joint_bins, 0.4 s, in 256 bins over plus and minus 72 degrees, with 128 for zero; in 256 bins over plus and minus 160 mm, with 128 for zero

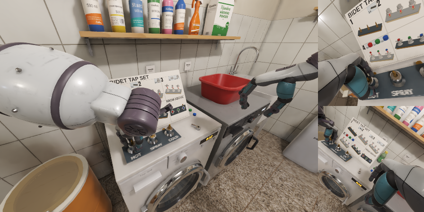R joints 153 94 -91 125 102 -75 4, 548 -418 202, -1 0 -100, 87 50 0, 47, tips 21 24 153, 30 91 155, 6 92 155. L joints 149 30 -108 135 78 -100 142, 561 54 59, 0 -3 -100, -76 -65 1, 33, tips 21 -31 153, 30 -84 154, 6 -85 155. Torso joints 292. Base. Head -8 31. Camera 264 -12 414, 85 -11 -52, -13 -99 0

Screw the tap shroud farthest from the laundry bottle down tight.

128 128 128 128 128 128 128 99 128 128 128 128 128 128 128 128 128 131 118 123 113 158 123 170 69 128 128 128 128 128 128 128 128 128 128 128 128 128 128 128
